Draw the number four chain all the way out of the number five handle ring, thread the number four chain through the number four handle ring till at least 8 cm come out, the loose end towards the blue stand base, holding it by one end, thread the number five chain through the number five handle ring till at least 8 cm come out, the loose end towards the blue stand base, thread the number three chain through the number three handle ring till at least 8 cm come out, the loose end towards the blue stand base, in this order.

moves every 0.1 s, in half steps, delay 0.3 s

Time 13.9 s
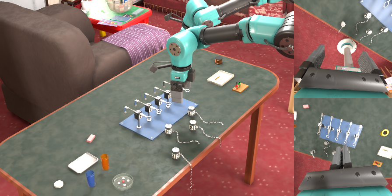C533 R528704659460591510526500597005 L525710577500600500535500594094

R515498519
R519498520
R523500525
R523500528
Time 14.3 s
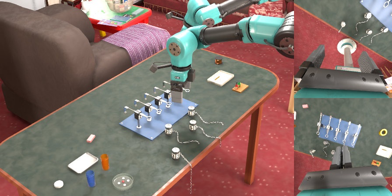C533 R530703661460591511526500597005 L525710577500600500535500594094

R522498526
R521498522
R518500519
R514498517
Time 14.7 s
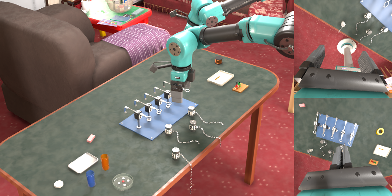C533 R534703666460591511526500597005 L525710577500600500535500594094

R510498512
R508498506
hold
R501498502
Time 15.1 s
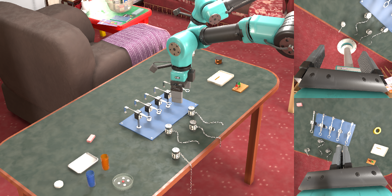C533 R538703671460591511526500597005 L525710577500600500535500594094

hold
hold
hold
hold
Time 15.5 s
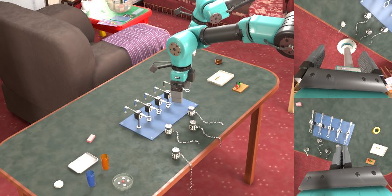C533 R539703672460591511526500597005 L525710577500600500535500594094

hold
hold
hold
hold
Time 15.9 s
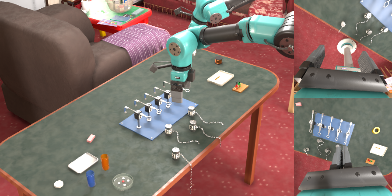C533 R539703672460591511526500597005 L525710577500600500535500594094

hold
hold
hold
hold
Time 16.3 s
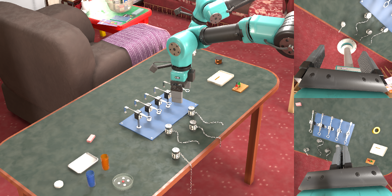C533 R539703672460591511526500597005 L525710577500600500535500594094

hold
hold
hold
hold
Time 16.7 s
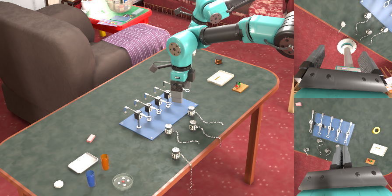C533 R539703672460591511526500597005 L525710577500600500535500594094

hold
hold
hold
hold
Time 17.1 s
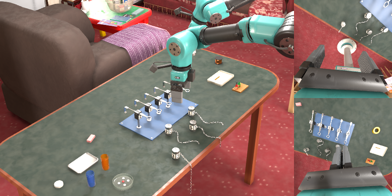C533 R539703672460591511526500597005 L525710577500600500535500594094

hold
hold
hold
hold
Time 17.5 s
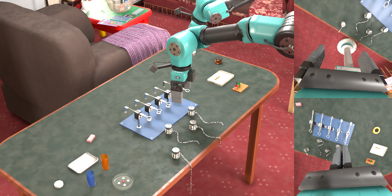C533 R539703672460591511526500597005 L525710577500600500535500594094

hold
hold
hold
hold
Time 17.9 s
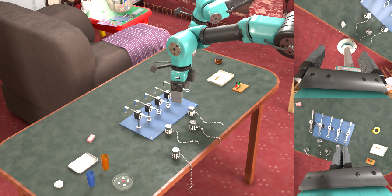C533 R539703672460591511526500597005 L525710577500600500535500594094

hold
hold
hold
hold
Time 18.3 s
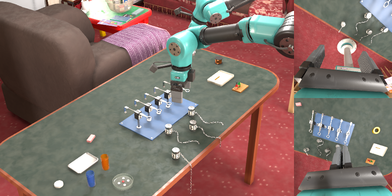C533 R539703672460591511526500597005 L525710577500600500535500594094

hold
hold
hold
hold
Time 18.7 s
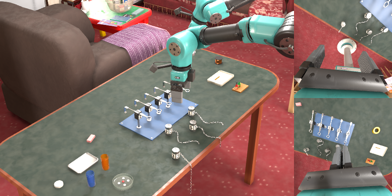C533 R539703672460591511526500597005 L525710577500600500535500594094

hold
hold
hold
hold
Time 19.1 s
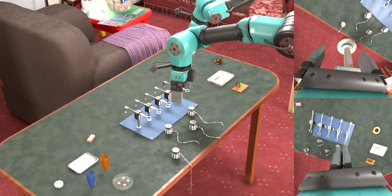C533 R539703672460591511526500597005 L525710577500600500535500594094

hold
R500504500
R502510499
R502520499
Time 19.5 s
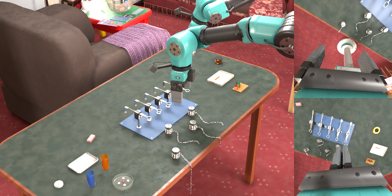C533 R539703672460591511526500597005 L525710577500600500535500594094

R500530500
R500542500
R501544502
R501540502
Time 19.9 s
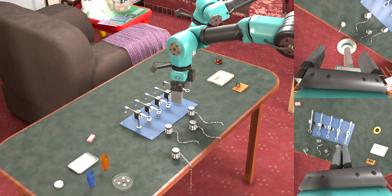C533 R539706672460591511526500597005 L525710577500600500535500594094

R502534499
R502522499
R500514500
hold
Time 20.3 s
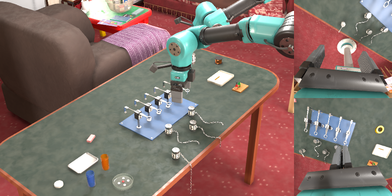C533 R539715672460591511526500597005 L525710577500600500535500594094

hold
hold
hold
hold
